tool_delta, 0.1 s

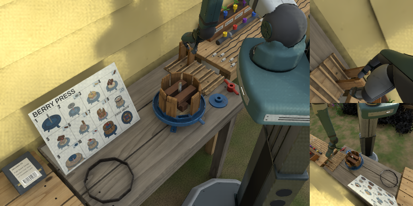R 173 973 1272, 25 93 26, -68 -2 73, 15, tips 15 26 125, 15 68 125, 6 44 74. Base. Camera 1153, 0 73 68, 100 1 0

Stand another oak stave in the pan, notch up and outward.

R468538528500495497499t500500500i500500500m500500499 B500500500
